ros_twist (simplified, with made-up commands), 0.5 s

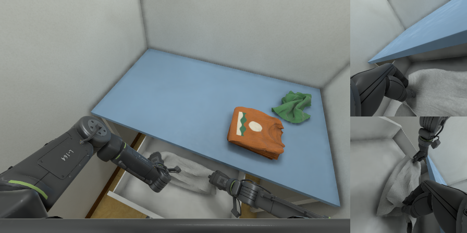R 290 -179 741, 21 -4 -98, 52 85 7, 0, tips 13 31 105, 18 42 106, 3 44 106, -10 38 102, -23 40 92. L 392 73 741, 19 -8 -98, -90 -41 -14, 1, tips 12 -29 106, 14 -43 105, 4 -42 107, -11 -39 103, -23 -40 91. Base. Head 0 54. Camera 125 -1 1499, 58 0 -82, 0 -100 0

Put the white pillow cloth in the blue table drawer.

right_twist: {linear: {x: 0.038, y: -0.014, z: -0.024}, angular: {x: 0.00, y: 0.00, z: 0.00}}
right_gripper: {position: 0.000}
right_thumb: {thumb_x: 0.000, thumb_y: 0.000, thumb_z: 0.000}
right_index: {index_x: 0.000, index_y: 0.000, index_z: 0.000}
right_middle: {middle_x: 0.000, middle_y: 0.000, middle_z: 0.000}
right_ring: {ring_x: 0.000, ring_y: 0.000, ring_z: 0.000}
right_little: {little_x: 0.000, little_y: 0.000, little_z: 0.000}
left_twist: {linear: {x: 0.039, y: -0.016, z: -0.024}, angular: {x: 0.00, y: 0.00, z: 0.00}}
left_gripper: {position: 0.000}
left_thumb: {thumb_x: 0.000, thumb_y: 0.000, thumb_z: 0.000}
left_index: {index_x: 0.000, index_y: 0.000, index_z: 0.000}
left_middle: {middle_x: 0.000, middle_y: 0.000, middle_z: 0.000}
left_ring: {ring_x: 0.000, ring_y: 0.000, ring_z: 0.000}
left_little: {little_x: 0.000, little_y: 0.000, little_z: 0.000}
cmd_vel: {linear: {x: 0.000, y: 0.000}, angular: {z: 0.000}}
head: {pan: 0.00, tilt: 0.00}
